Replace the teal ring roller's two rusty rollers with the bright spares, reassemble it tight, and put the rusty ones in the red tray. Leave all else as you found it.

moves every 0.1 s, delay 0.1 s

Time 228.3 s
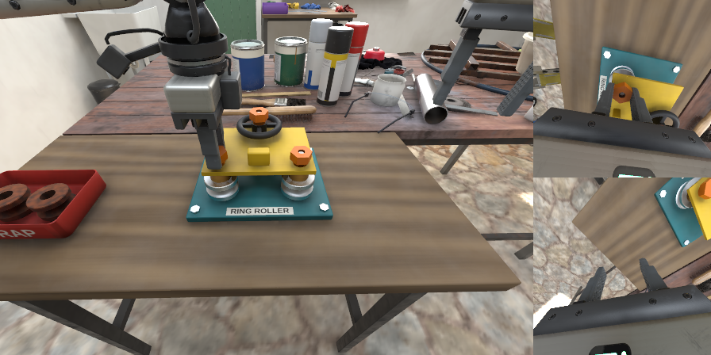C544 R565534318500600501410500544060e611494265 L481555319500600500521500598028e413508297 E500543

L500500499499550500500e501507503
L500500499500551500500
L500500499500551500500
L500500499500551500500
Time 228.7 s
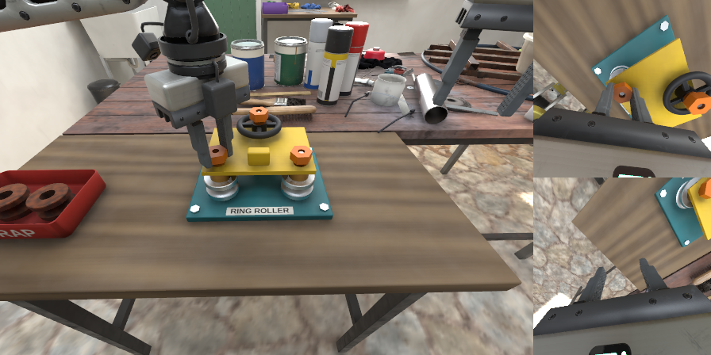C544 R565534318500600500410500544060e611494264 L481555319500600500583500556028e413511298 E500543

L500500499500551500500
L500500499500551500500e501506502
L500500499500551500500
L500500499500551500500
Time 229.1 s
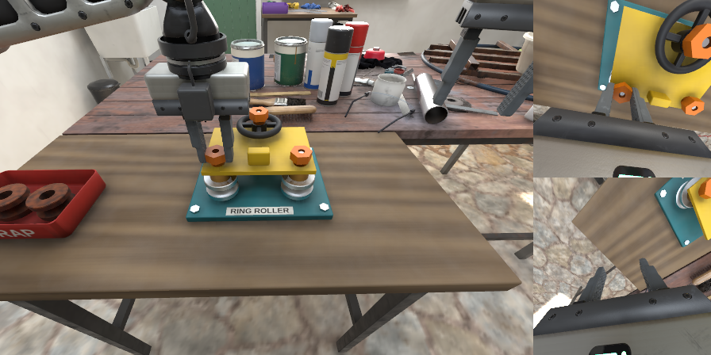C544 R565533318500600500410500544060e611494264 L481555319500600500598500482028e413515299 E500543

L500500499500551500500
L500500499500551500500e501505502
L500500499500539500500
L500500499500519500500
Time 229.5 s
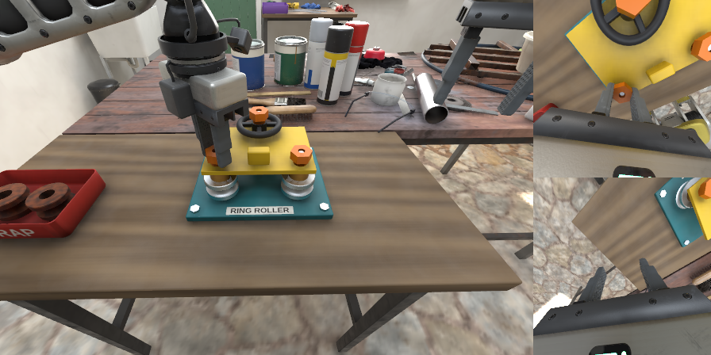C544 R565533318500600500410500544060e611494264 L481555319500600500559500420028e413518300 E500543

hold
hold
L500500499500499500510
hold
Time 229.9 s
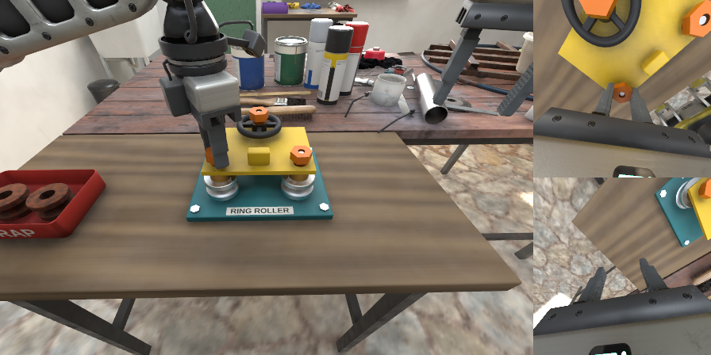C544 R565533318500600500410500544060e611494264 L481555319500600500551500414028e414518300 E500543

hold
hold
L500500501500496500500
L500500501500478500500
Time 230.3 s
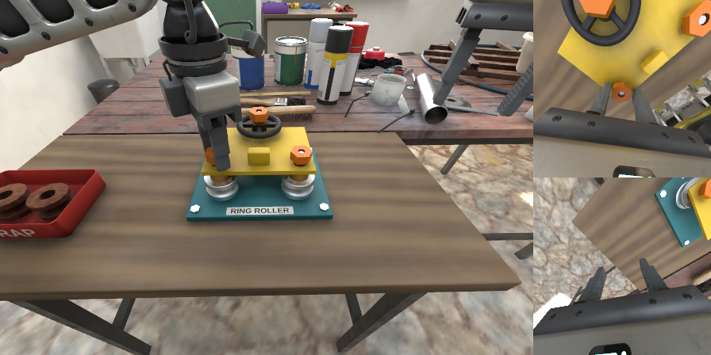C544 R565533318500600500410500544060e611494265 L481555319500600500552500415038e414518300 E500543

L500500500500458500500
L500500500500449500500
L500500500500447500500e499490497
L500500500500447500500
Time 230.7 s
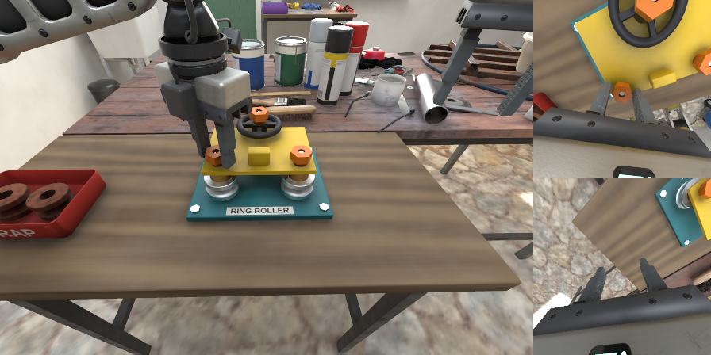C544 R565533318500600500410500544060e611494265 L481555319500600500592500462038e413515299 E500543

L500500499500447500500
L500500500500447500500
L500500500500447500500e500490496
L500500500500447500500
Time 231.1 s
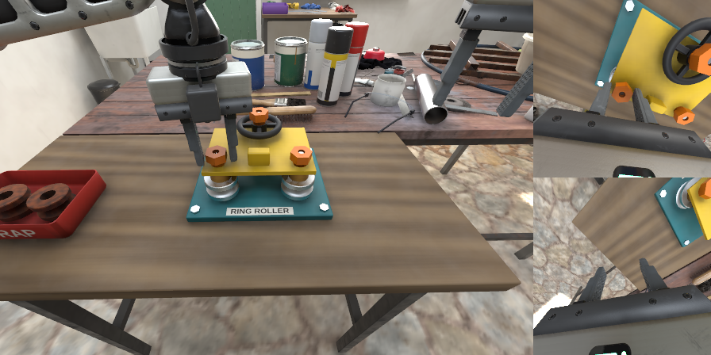C544 R565534318500600500410500544060e611494265 L481555319500600500592500540038e413511298 E500543

L500500500500448500500
L500500500500448500500
L500500500500447500500e500489496
L500500500500447500500
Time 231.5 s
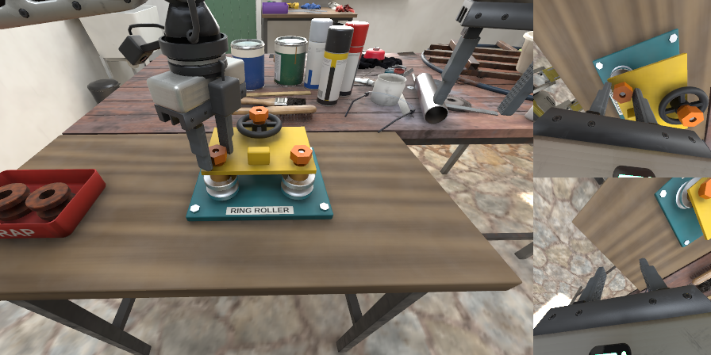C544 R565533318500600500410500544060e611494265 L481555319500600500535500594038e413507296 E500543

L500499500500447500500
L500500500500447500500
L500500500500447500500e501488494
L500500500500448500500
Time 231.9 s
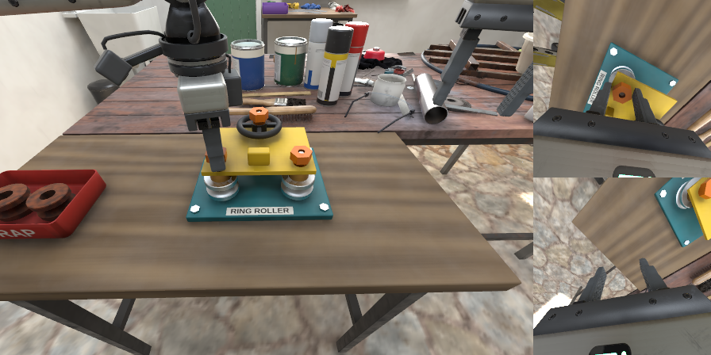C544 R565534318500600500410500544060e611494265 L481555319500600500456500590038e413503295 E500543

L500499500501448500500
L500500500500447500500
L500500500500447500500
L500500500500447500500e503486494
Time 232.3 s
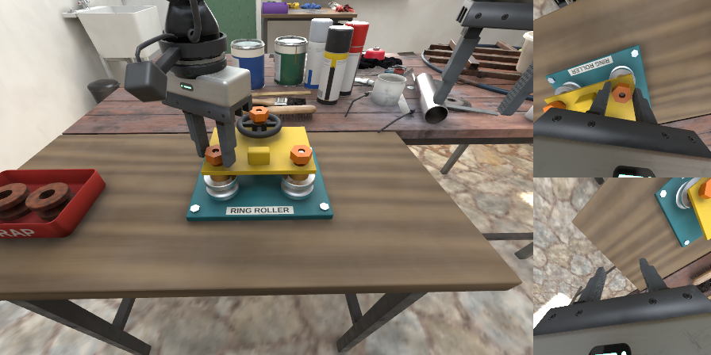C544 R565533318500600500410500544060e611494265 L481555319500600500405500531038e414498292 E500543

L500500500500447500500
L500500500500447500500
L500500500500448500500
L500500500500448500500e506486492
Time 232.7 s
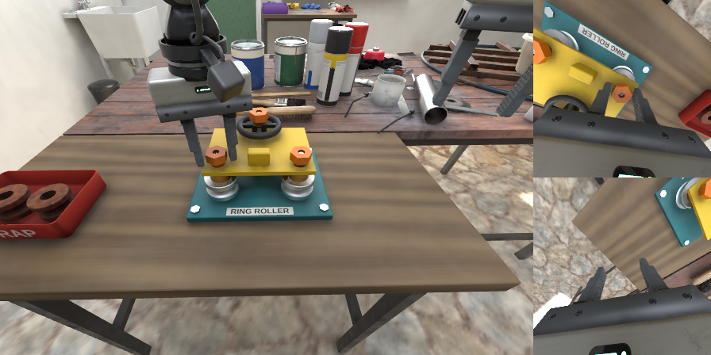C544 R565534318500600500410500544060e611494265 L481555319500600500412500452038e415493290 E500543

L500500500500451500500
L500500500500469500500
L500500500
hold
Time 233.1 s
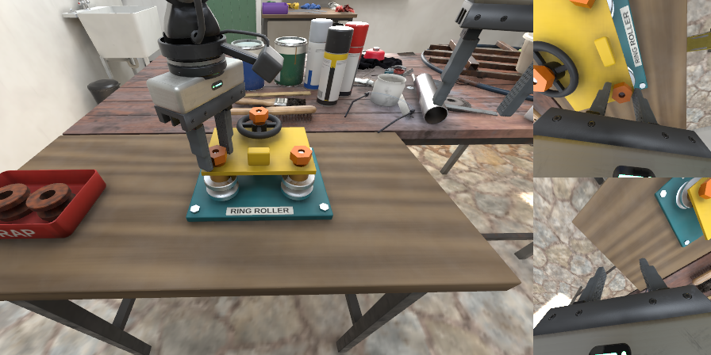C544 R565534318500600500410500544060e611494265 L481555319500600500452500412038e417489287 E500543

L500500500500500500461
L500500500
hold
hold
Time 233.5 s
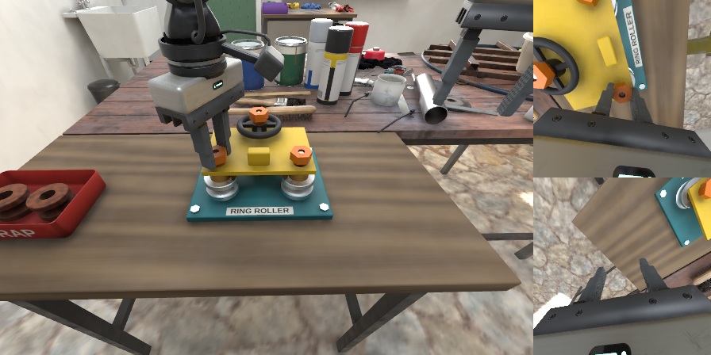C544 R565534318500600500410500544060e611494265 L481555319500600500452500412028e417489287 E500543

L500500500500504500500
L500500500500523500500
L500500500500542500500
L500500500500551500500
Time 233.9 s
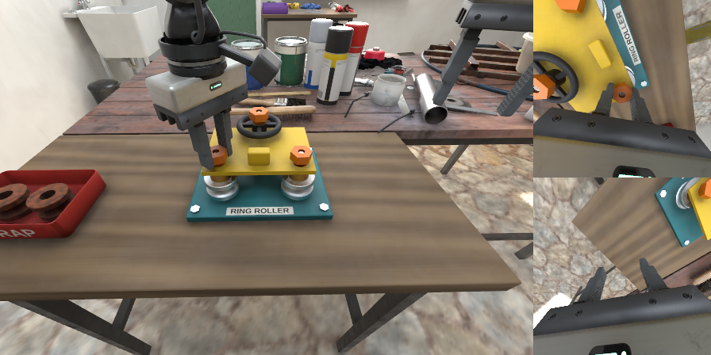C544 R565534318500600500410500544060e611494265 L481555319500600500426500433028e416492289 E500543

L500500500500553500500
L500500500500553500500e498510506
L500500500500552500500
L500500500500552500500
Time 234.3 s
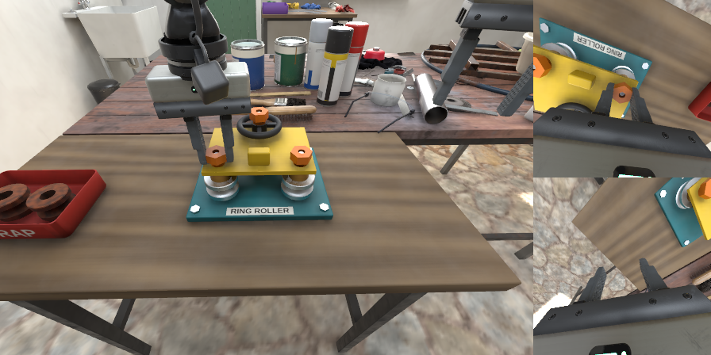C544 R565534318500600500410500544060e611494265 L481555319500600500400500507028e414497292 E500543

L500500500500553500500
L500500500500553500500
L500500500500553500500e499509504
L500500500500553500500
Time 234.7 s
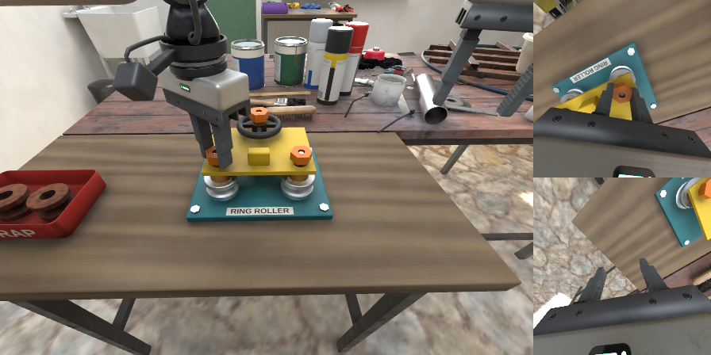C544 R565534318500600500410500544060e611494265 L481555319500600500436500577028e413502294 E500543

L500500500500553500500
L500500500500553500500
L500500500500553500500
L500500500500553500500e499507503
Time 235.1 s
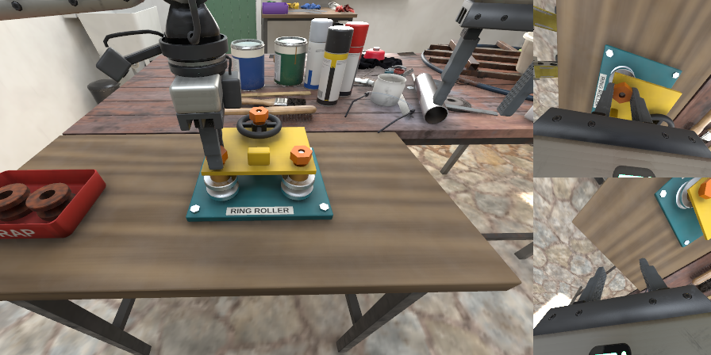C544 R565533318500600500410500544060e611494265 L481555319500600500511500599028e413507297 E500543

L500500500500552500500
L500500500500552500500
L500500500500553500500
L500500499500553500500
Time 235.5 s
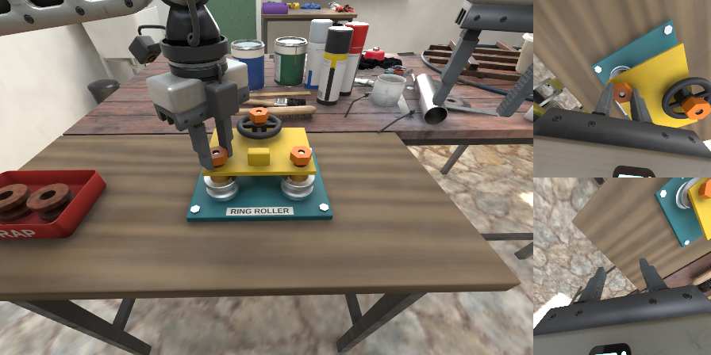C544 R565534318500600500410500544060e611494265 L481555319500600500579500561028e413511298 E500543

L500500499500553500500e500506502
L500500499500553500500
L500500500500553500500
L500500499499553500500
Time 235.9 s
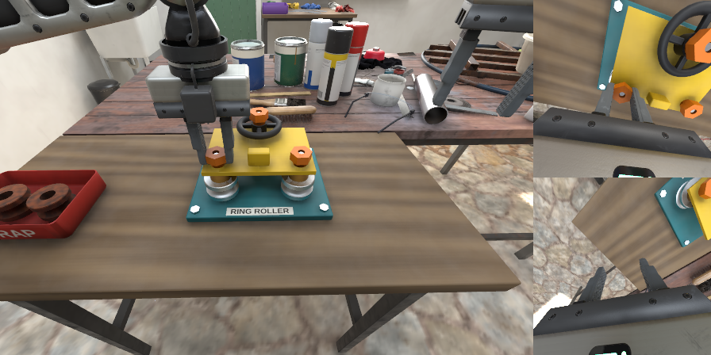C544 R565534318500600500410500544060e611494265 L481556319500600500599500486028e413515299 E500543

L500500499499553500500
L500500499499553500500e502505502
L500500499499549500500
L500500499499530500500
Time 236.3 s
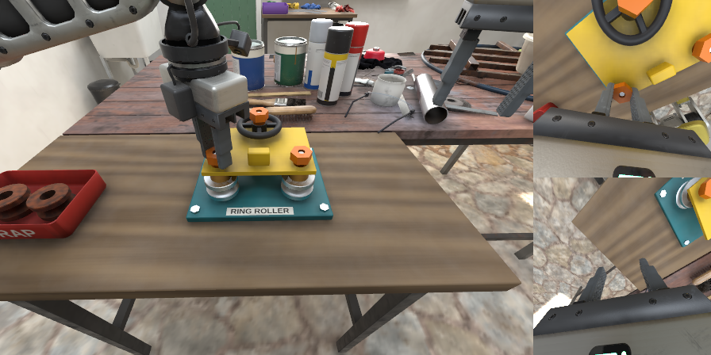C544 R565534318500600500410500544060e611494265 L481555319500600500560500420028e413518300 E500543

L500500499499511500500
hold
hold
L500500499499499500510
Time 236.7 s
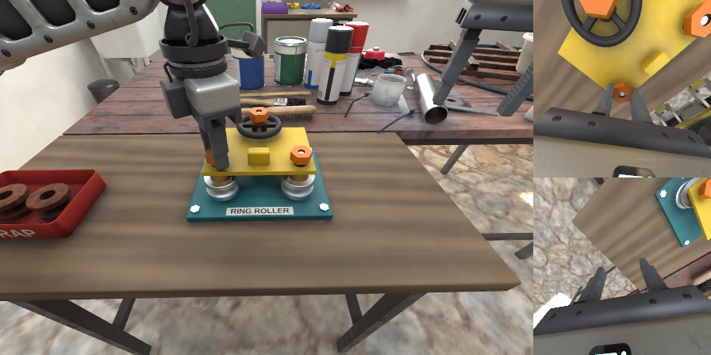C544 R565534318500600500410500544060e611494265 L481555319500600500552500414028e414518300 E500543

hold
L500500500500500500500
hold
L500500500500496500500
L500500500500479500500
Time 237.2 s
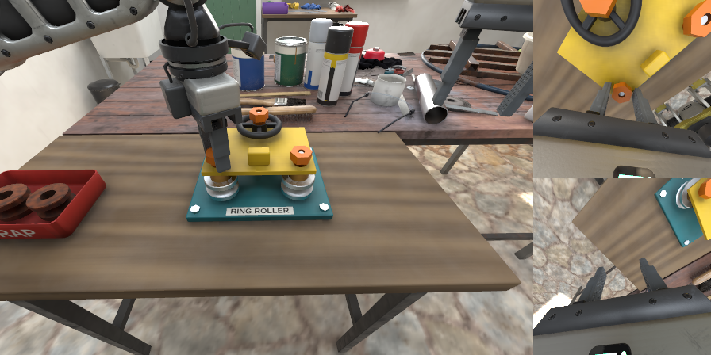C544 R565534318500600500410500544060e611494265 L481555319500600500553500415038e414518300 E500543

L500500500500460500500
L500500500500451500500e499491497
L500500500500450500500
L500499500500450500500
